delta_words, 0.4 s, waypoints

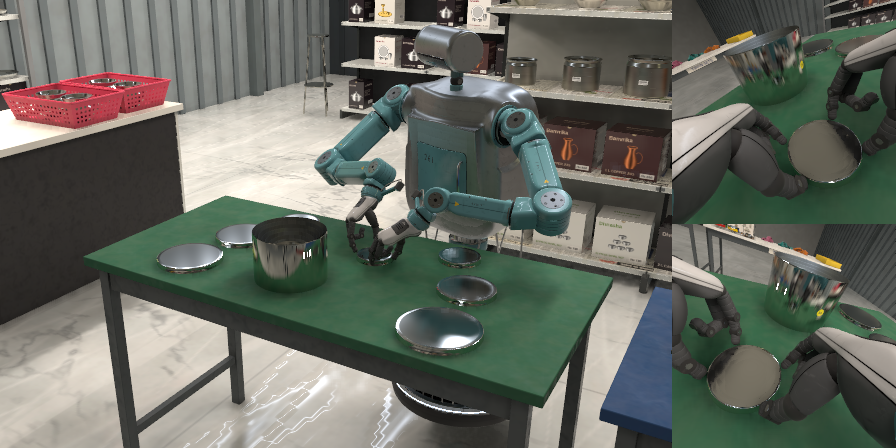R 78 780 1849, 19 92 -34, -88 0 -48, 36, tips 15 11 125, 15 81 126, 6 43 74. L 125 781 1764, -19 92 34, 88 0 48, 35, tips 15 -13 124, 15 -82 126, 6 -44 74. Base. Camera 803, 0 36 93, 100 1 0

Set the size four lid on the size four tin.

R right 3 down 12 near 6 tipaway 0 close 18t500506500i500494500m500500497 L left 3 down 11 away 6 tipaway 0 close 16t501497500i500507499m499500498 B500500500
